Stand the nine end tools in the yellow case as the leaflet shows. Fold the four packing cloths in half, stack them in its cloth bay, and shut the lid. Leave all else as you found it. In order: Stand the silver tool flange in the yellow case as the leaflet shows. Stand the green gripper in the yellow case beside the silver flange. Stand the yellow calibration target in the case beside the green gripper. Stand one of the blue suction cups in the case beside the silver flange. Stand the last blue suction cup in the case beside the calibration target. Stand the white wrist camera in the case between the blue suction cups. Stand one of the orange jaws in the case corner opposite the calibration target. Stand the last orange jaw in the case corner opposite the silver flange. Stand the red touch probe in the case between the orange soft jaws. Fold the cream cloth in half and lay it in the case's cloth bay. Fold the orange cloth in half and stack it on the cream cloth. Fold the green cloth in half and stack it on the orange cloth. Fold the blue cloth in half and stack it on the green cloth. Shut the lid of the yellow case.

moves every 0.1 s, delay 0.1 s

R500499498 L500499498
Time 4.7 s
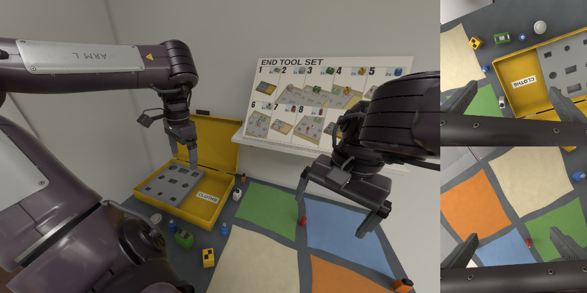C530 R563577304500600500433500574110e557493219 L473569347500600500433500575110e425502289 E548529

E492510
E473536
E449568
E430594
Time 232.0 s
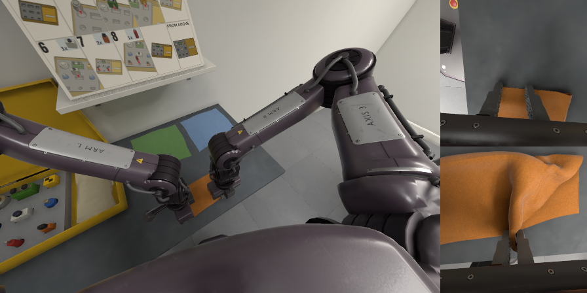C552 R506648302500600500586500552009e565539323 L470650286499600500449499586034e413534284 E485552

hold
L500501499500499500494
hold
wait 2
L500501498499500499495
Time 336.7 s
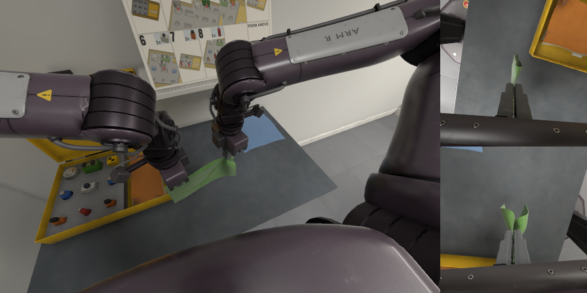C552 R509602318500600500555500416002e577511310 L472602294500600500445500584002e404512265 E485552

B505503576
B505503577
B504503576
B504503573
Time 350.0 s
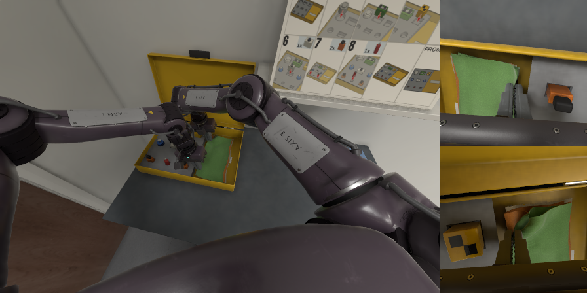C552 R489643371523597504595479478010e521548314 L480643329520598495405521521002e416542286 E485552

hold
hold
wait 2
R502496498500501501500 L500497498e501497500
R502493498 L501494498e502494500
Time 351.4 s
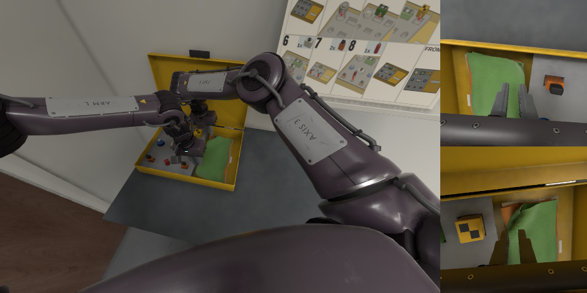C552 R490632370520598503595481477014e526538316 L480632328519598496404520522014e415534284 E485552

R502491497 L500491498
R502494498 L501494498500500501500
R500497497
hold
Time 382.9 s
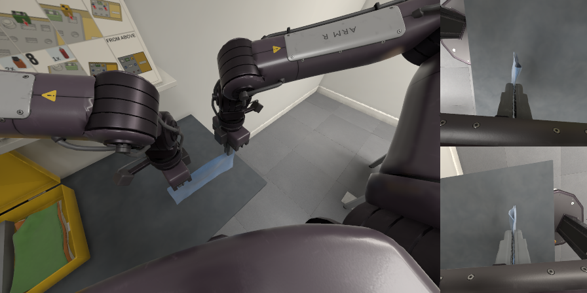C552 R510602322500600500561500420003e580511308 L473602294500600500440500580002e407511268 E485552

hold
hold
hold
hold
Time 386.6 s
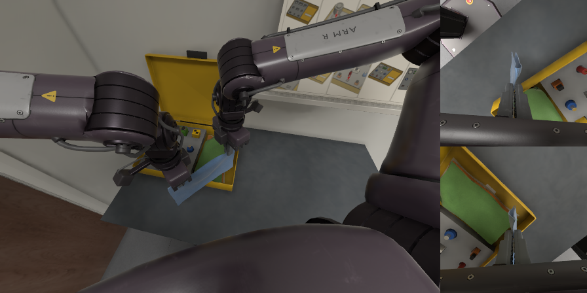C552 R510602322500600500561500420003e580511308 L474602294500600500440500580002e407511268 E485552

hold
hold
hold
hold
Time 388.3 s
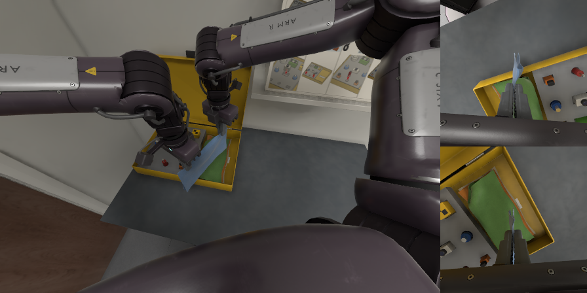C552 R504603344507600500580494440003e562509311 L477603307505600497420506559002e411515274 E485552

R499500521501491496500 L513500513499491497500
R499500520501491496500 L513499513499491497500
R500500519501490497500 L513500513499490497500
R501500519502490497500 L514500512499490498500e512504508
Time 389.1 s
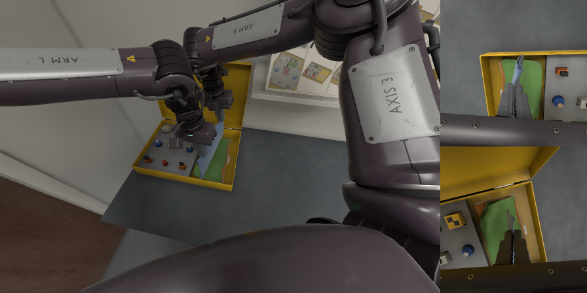C552 R504603364518598506593485467003e546511311 L490603320514599495406515531002e420519281 E485552

R515506507500494497500 L525505504500494497500
R520508502500496498500 L526508500500496498500
R522510498500498498500e513507506 L524511497500498498500
R519513497 L521513496500499498500
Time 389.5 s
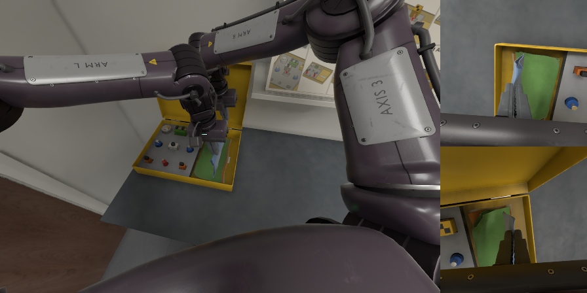C552 R510606368522597508595481476003e546511311 L500606323519598496404519521002e426524285 E485552

R514515496500499499500 L515515497500499499500
R509514497 L509514497e510506505
R505511497 L505511497
R503506498e503509505 L502506498
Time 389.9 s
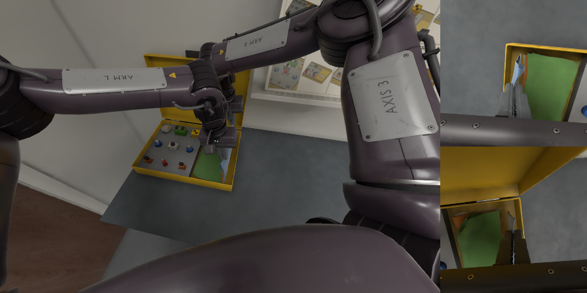C552 R517612367523597508595479477003e551514313 L507612322520598495404521520002e430527288 E485552

R501503498 L500503498
hold
hold
hold
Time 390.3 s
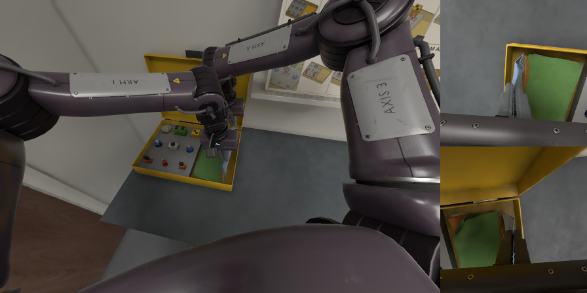C552 R517614367523597508595479477003e552516315 L508614322520598496404521520002e431528288 E485552

hold
L500499499
hold
hold
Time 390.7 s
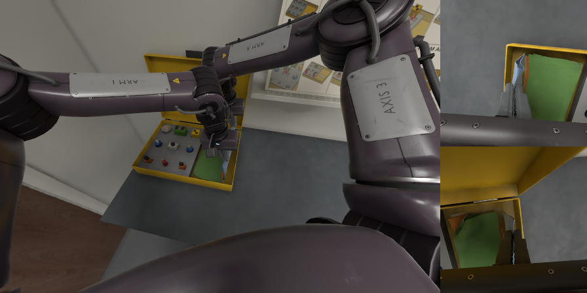C552 R517614367523597508595479477003e552516315 L508614322520598496404521520002e431528288 E485552

hold
hold
hold
hold
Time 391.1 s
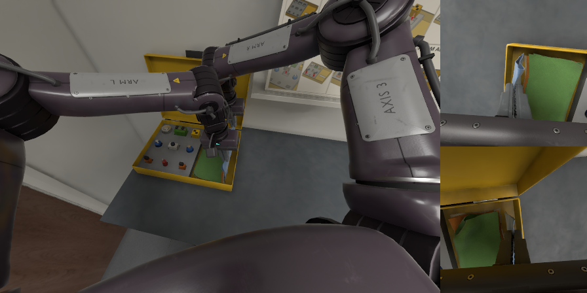C552 R517614367523597508595479477003e552516315 L508614322520598496404521520002e431528288 E485552

hold
R498500499 L498500499
R496502499 L496502499
R493504500 L493504500
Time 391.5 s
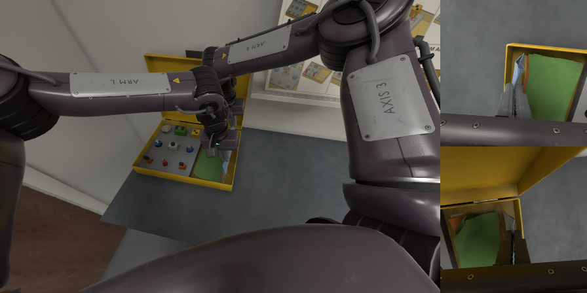C552 R517614367523597508595479477003e552516315 L508614322520598496404521520002e430528288 E485552

R491505500 L491506500
R490507500 L490507500
R490508501 L490508501
R490508501 L490509502
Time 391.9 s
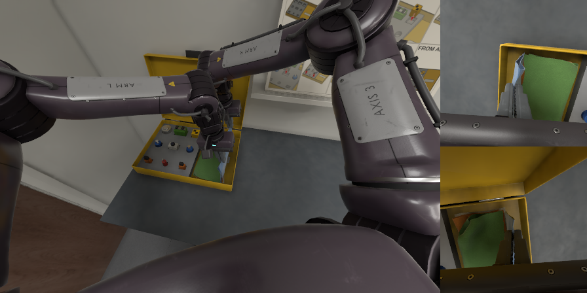C552 R514617367523597508595479477003e549518315 L505617323521598496404521520002e428530288 E485552

R490509501 L489509501
R490509501 L489509501
R490509501 L490510501
R490509501e492517505 L490510501
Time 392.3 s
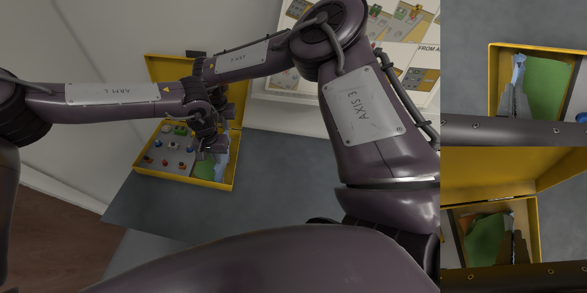C552 R510621368523597508595479477003e544522316 L501621324521598496404521520002e425532288 E485552

R490510501 L490509501
R491510501 L490509501
R490509500 L490509500
R490509500 L490509500
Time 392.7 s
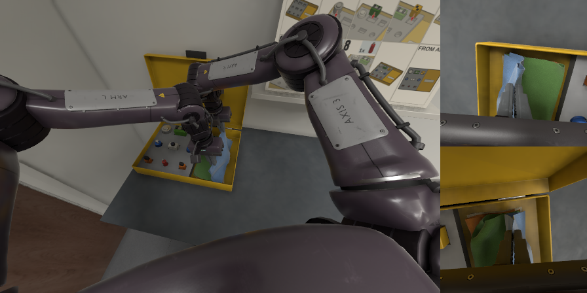C552 R506625369523597508595479477003e540527318 L496625325521598496404521520002e423534288 E485552

R490508501 L490509501
R490509501 L490509502e496502499
R491509501 L490509501
R491509500 L490508501
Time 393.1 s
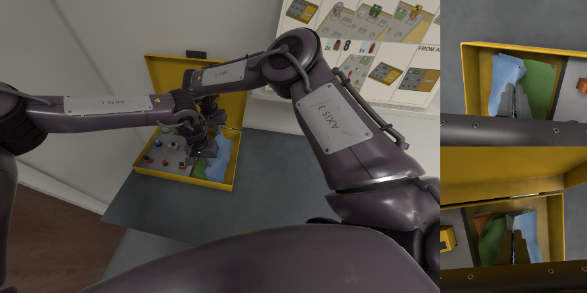C552 R501630370523597508595479477003e535532318 L491630326521598496404521520002e420536287 E485552

R490508501 L489509501
R489508501 L489509501
R490507501 L489508501
R490508501 L489508502
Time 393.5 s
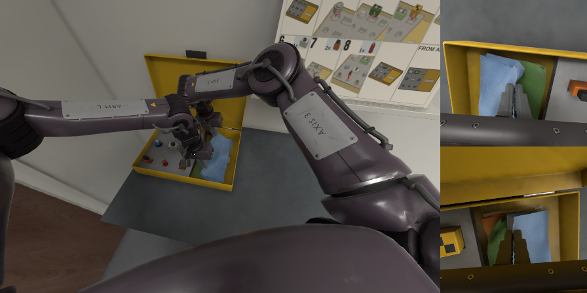C552 R496634371523597508595479477003e530536317 L487634326521598496404521520002e418537286 E485552

R490508501 L490508502
R490508501 L490508501
R491507501e485521496 L490507501
R492506500 L491506501
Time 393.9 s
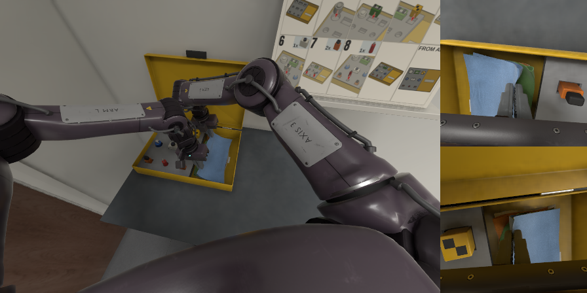C552 R491638373523597508595479477003e524542315 L482638328521598496404521520002e416539286 E485552

R494505500 L493505500
R496503499 L495504500
R498501498 L497502499
R500500498 L499500499
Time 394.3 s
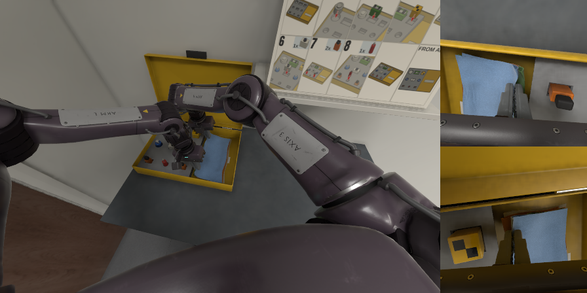C552 R488641373523597508595479477003e519548314 L479641328521598496404521520002e414541285 E485552

hold
hold
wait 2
R503499498
R503499497 L501499499
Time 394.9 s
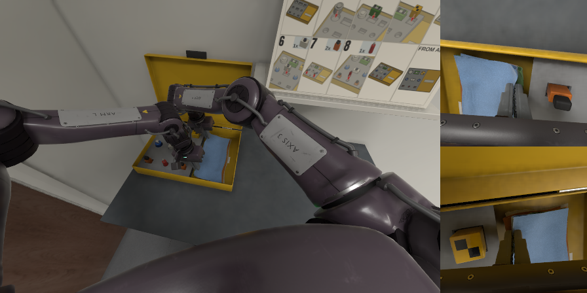C552 R487641373523597508595479477003e519548313 L478641328521598496404521520002e414541285 E485552

hold
L501499499
hold
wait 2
R502499498500500501513 L501499499500500500514
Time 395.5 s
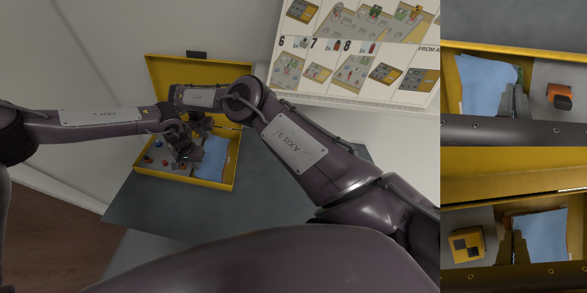C552 R488641373523597508595479477003e519548314 L478641328521598496404521520002e414541285 E485552

hold
hold
hold
hold
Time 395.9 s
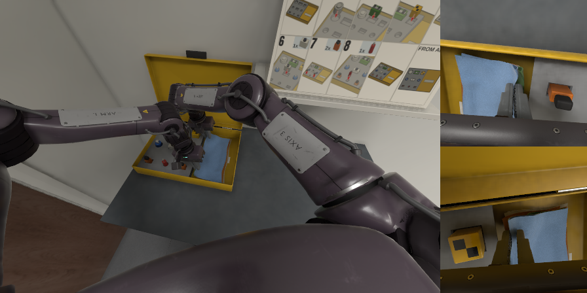C552 R488641373522597508595480477015e520547314 L479641328521598496404521520008e414541285 E485552

hold
hold
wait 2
R502497498500500499500 L500497499
R502494498 L499493499
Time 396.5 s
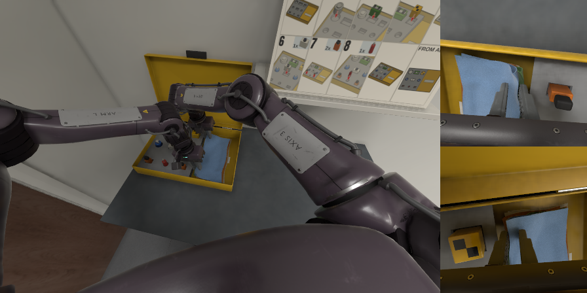C552 R488641373523597508595480477016e520547314 L479641328521598496404521520016e414541285 E485552

R501490497 L499489499
R501486497500501500500 L499487498500500501500
R502484496500501501500 L500485497500501501500e502490499
R502483495 L500483497501501502500e502487498
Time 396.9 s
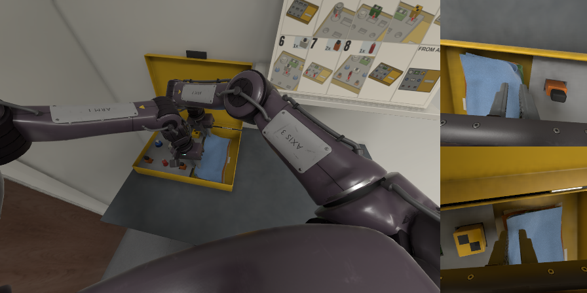C552 R488637373523597508595479477016e520545314 L478637328520598496404521520016e413539284 E485552

R503482496500501502500 L500482497
R502482495499501503500 L500483496500501502500
R501484495499500503500 L500485496500501502500
R501488495 L500487496500500502500
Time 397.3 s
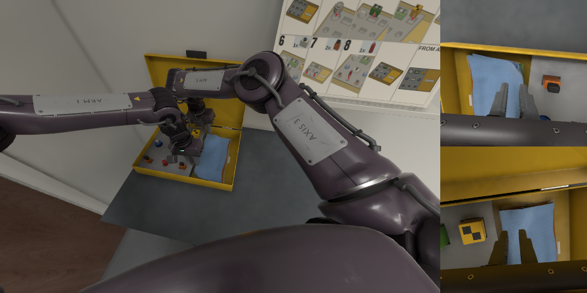C552 R488628371520598507595482476016e524538315 L478629327517598496404518522016e413533283 E485552

R501492496500500501500 L500491496500500502500
R501494497500500501500 L500494497
hold
hold
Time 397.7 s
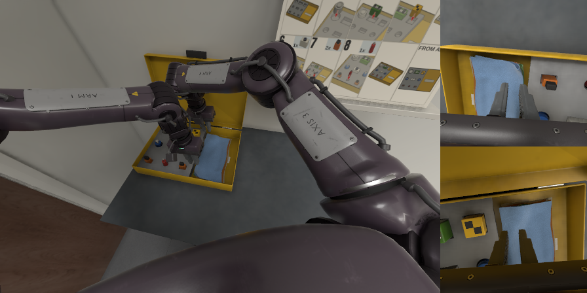C552 R488625371518598507596484476016e527535316 L477625326515599496404516522016e414530282 E485552

R501499498
hold
R501499498
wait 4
R503499495500502501500 L496497499502500501506
R505498490499505501500 L491494498503500501512
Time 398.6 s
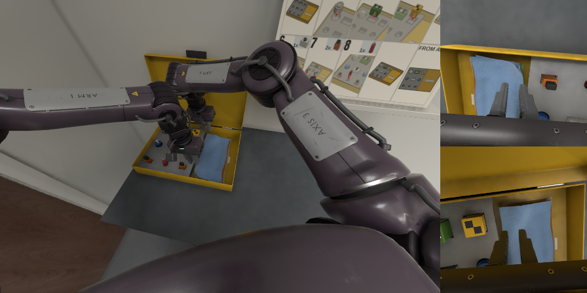C552 R488625370518598507596484476016e527535316 L477625326515599496404516522016e414530282 E485552

R509496484499506501500 L487490496503500501500
R512495479499506502500 L483487496505499502518
R514494475499507503500 L481482498507499503500e487486486
R516494472499508502500e529488503 L481478499508500503525
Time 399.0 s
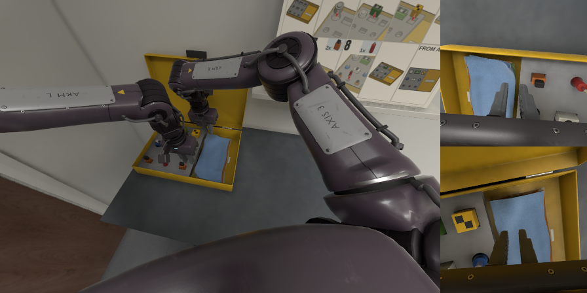C552 R491624364517599504594486469016e536531318 L472622325513599502403512522016e409528278 E485552

R517496471499509502500e528490502 L484474501509500502500
R517496473499509502500e528492501 L488471502509499502519
R518497473499509503500e528493500 L491470503509499502500
R518497473499509503500 L493469503509500502506
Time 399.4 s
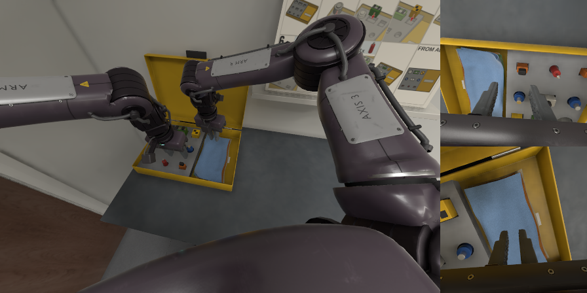C552 R498622353513599502589489457016e550527319 L464611326510598515403506523048e402521271 E485552

R519497473499510502500 L496468503509500501500
R519498473500510502500 L498468503509499500506
R519498474500510502500e528498496 L501470506509499499500
R520498476500510502500e525490492 L503470511509500499507
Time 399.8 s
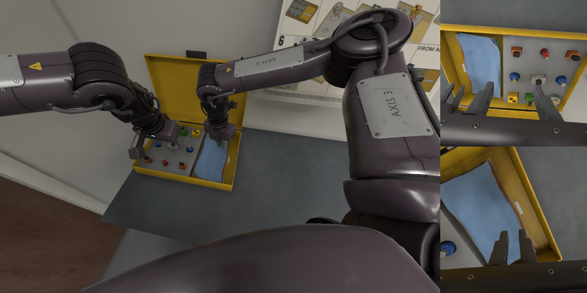C552 R505622343510599499583491446016e564525319 L462599327508596527403502523060e399516264 E485552

R521499477500510503500e526493491 L505472514508500499500
R522499477500510503500 L506473517507500499506
R524500479500509502500 L507474519507500499500e508491501
R525500481501509503500 L507475520507500499506
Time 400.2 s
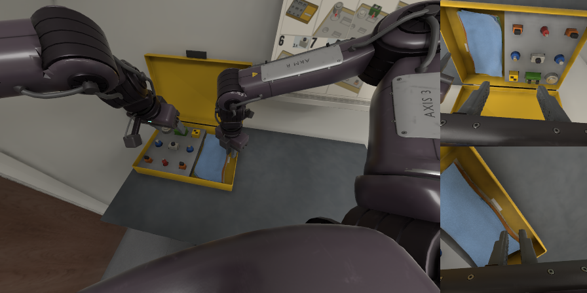C552 R515621331505600499573495432016e578523315 L464585334510591540403500522073e399513261 E485552

R526500481501509503500 L506476520507499499500
R526500482500509503500 L506477521507500499506
R526501484500508502500 L506478522506500499500
R528502485500507501500 L506479523506500498507
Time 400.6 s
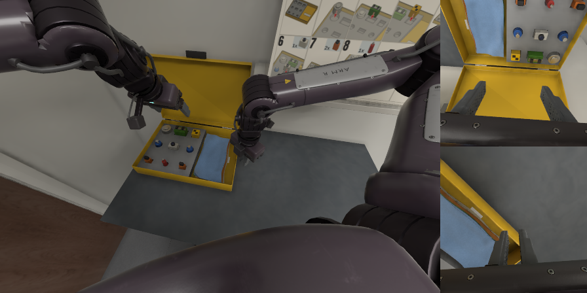C552 R526621323500600500563499422016e593526309 L466574344511586550402499522085e402510262 E485552

R528502488500506500500 L507481524506500498500
R527501489500506500500 L507483524505500499506e513496508
R525502490500505500500 L506486521504500499500e513495507
R520502492500503500500 L504488517503500499506
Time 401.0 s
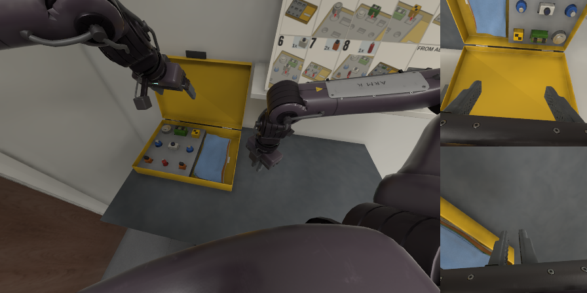C552 R537622319499600500556500417016e607531300 L469567353512582556402500522098e406508265 E485552

R514501495500502499500 L502493511502500500500
R508500497 L501496507502500500500
R504500498
hold
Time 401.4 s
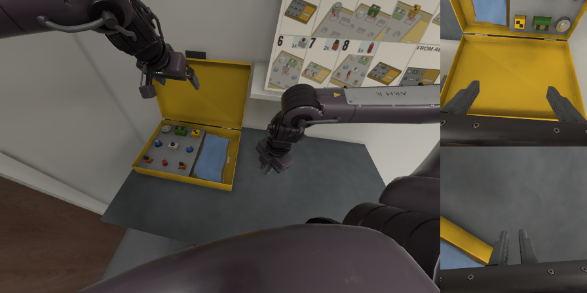C552 R545623316499600500552500414016e613534295 L471563361513580559402499522104e409507267 E485552

L500499498
hold
R499499499
hold
R498499499
R497499500 L498499498
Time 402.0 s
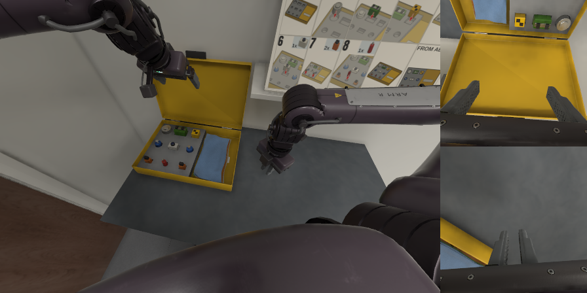C552 R546624316499600500552500414016e613535295 L471563361513580559402499522104e410507267 E485552

hold
hold
hold
L500497502
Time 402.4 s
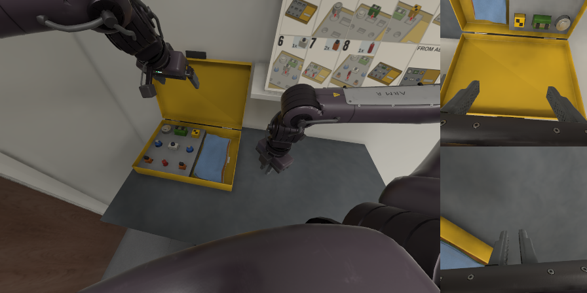C552 R545623316499600500552500414016e612534295 L471563361513580559402499522104e410507267 E485552

L501494506501500499500
L502492510502499499500
L503489514502499499500
L504486518502500499500
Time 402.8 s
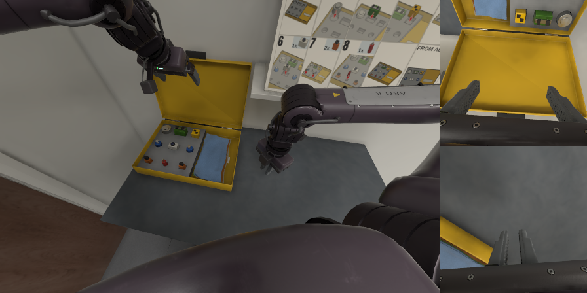C552 R545623316499600500552500414016e612534295 L471561363513579560402500522104e411507268 E485552

L504485521503500499500
L504486522503500499500
L505487522503500499500
L505487523503499500500
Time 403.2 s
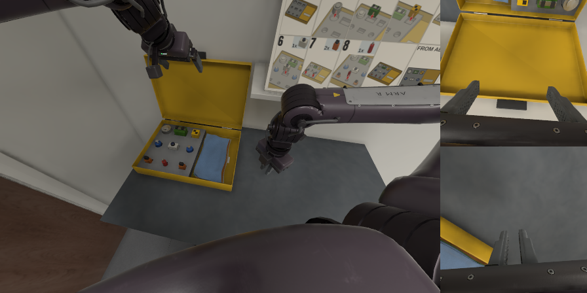C552 R545623316499600500552500414016e612534295 L474555374514576563402501521104e417507271 E485552

L505488523503499500500
L505488523503500499500e522501510
L504489522503500499500
L503490519
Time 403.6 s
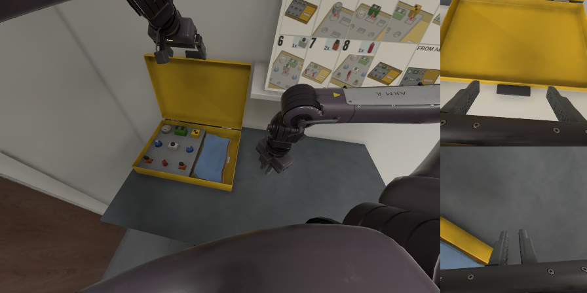C552 R545623316499600500552500414016e612534295 L476550384514574566402501521104e426507276 E485552

L503493515502500500500
L502495510
L501497506
hold
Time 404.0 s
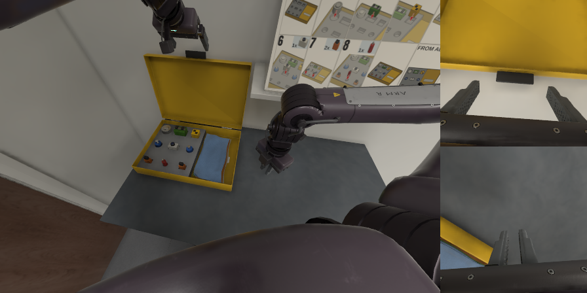C552 R545623316499600500552500414016e612534295 L478547392514572568402500521104e433508279 E485552

hold
hold
hold
L499500500
L499502503500499499500
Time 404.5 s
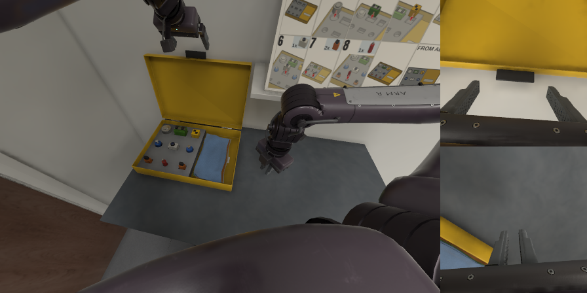C552 R545623316499600500552500414016e612534295 L478546393514572568402500521104e434508279 E485552

L500505506
L500506507501499500500
L500507509
L500509510
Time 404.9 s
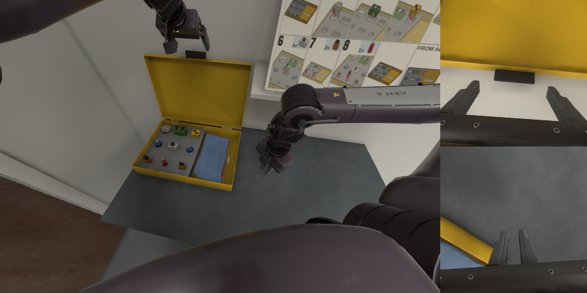C552 R545623316499600500552500414016e612534295 L478548395514572568402501520104e436510281 E485552

L501510510
L501509510
L501509509
L501509509
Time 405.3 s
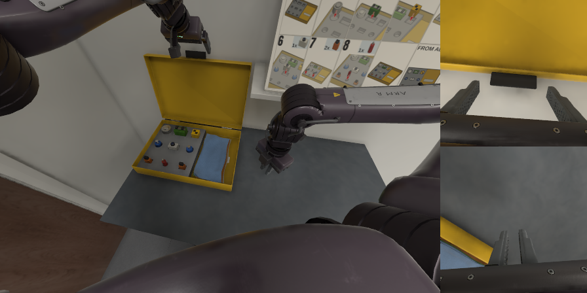C552 R545623316499600500552500414016e612534295 L479553401514572568402500519104e441514284 E485552

L501509507
L501506505
L500505503
L500503501
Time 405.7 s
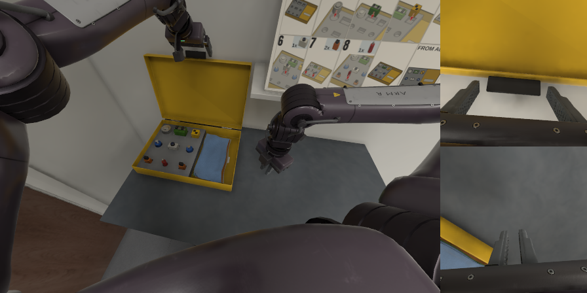C552 R545623316499600500552500414016e612534295 L480556405514572568402500519104e445518286 E485552

hold
hold
hold
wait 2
L498500497
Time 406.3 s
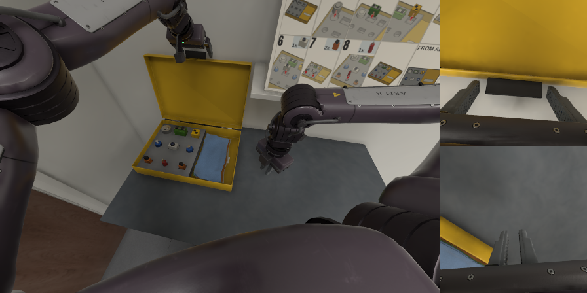C552 R545623316499600500552500414016e612534295 L480558406514572568402500519104e447519287 E485552

hold
L498499497
hold
hold
L499500497500500500494
